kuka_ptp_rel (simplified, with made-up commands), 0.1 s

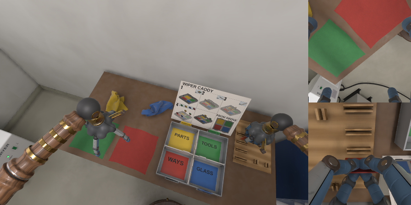R joints 37 65 -98 70 68 -74 -7, 768 -232 111, 1 0 -100, 71 71 1, 2, tips 0 -11 177, 10 -1 177, 0 11 178, -10 1 178. L joints 95 69 -97 117 68 -94 114, 486 537 278, 0 0 -100, 2 -100 0, 195, tips 0 110 179, 110 0 179, 0 -110 179, -110 0 179. Torso joints 589. Base. Camera 315 229 1090, 45 15 -88, 32 -95 0

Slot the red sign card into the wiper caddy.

R: PTP_REL {A1 0.66, A2 0.33, A3 0.07, A4 2.96, A5 -0.36, A6 -1.23, A7 2.07}
R: GRIP(0.0)
